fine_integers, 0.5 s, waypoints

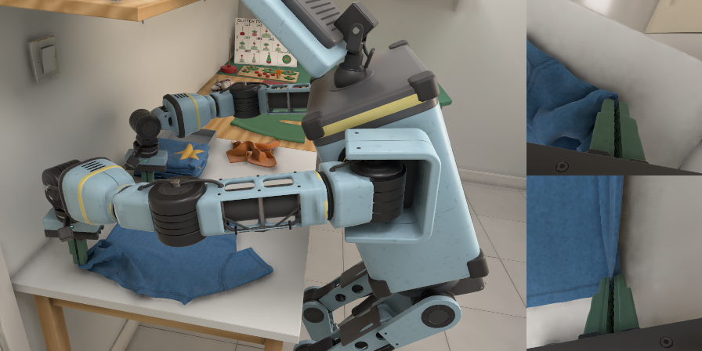R 643 -107 30, 0 1 -100, 98 20 0, 3. L 673 221 30, 0 0 -100, 99 17 0, 3. Base. Camera 197 889 691, 9 -87 -49, -98 -15 9
64335,-10688,2961,-19882,-24298,-88,312,67265,22082,3014,20237,24010,-14,326,0,0,0

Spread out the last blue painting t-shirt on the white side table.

66288,-10443,2970,-20573,-24719,-1630,599,68808,20957,2869,21084,22027,1847,604,-18,0,0
